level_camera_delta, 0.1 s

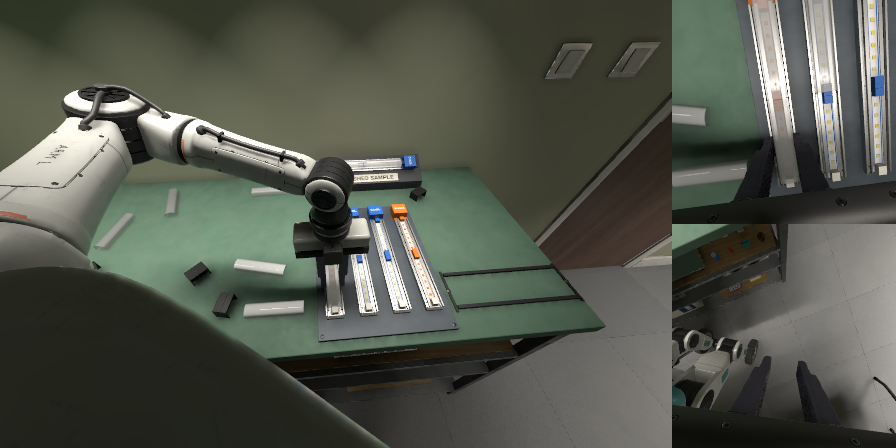R 441 345 -117, 0 100 0, 91 0 -43, 38. L -8 463 277, 0 100 1, 100 0 9, 28. Base. Head 30 46. Camera 498, 0 72 69, 100 0 0

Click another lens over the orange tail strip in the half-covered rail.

R500500499 L500499500500500501515 B500500500
